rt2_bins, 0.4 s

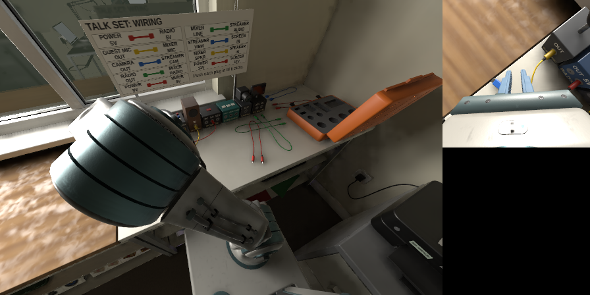R 452 400 80, 24 44 -86, 89 -46 1, 19. Base. Camera -2 125 548, 62 -21 -75, -32 -95 0

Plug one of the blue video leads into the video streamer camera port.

0 102 130 127 127 128 215 211 128 128 128
